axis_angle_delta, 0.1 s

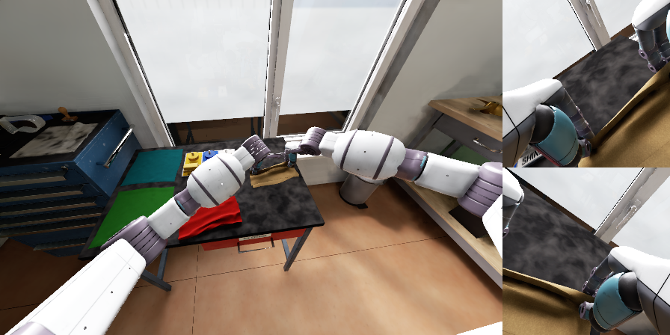R 783 -316 829, 0 0 -100, 100 -2 0, 0, tips 22 54 151, 30 72 153, 6 66 152. L 770 -132 827, 0 0 -100, -100 3 0, 0, tips 16 -48 151, 27 -63 155, 7 -68 152. Base. Head -10 45. Camera 204 -14 1427, 70 -12 -71, -17 -99 0

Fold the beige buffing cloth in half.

right position: 0.6 -0.1 0.2; gripper: 2.2; thumb: -0.1 -2.2 0.3; index: 0.0 1.2 0.2; middle: 0.0 1.8 0.2
left position: 0.6 0.1 0.2; gripper: 2.1; thumb: 0.6 1.7 0.3; index: 0.3 -2.1 0.0; middle: -0.1 -1.6 0.3
base: 0.0 0.0 0.0
head: 0.1 -0.1
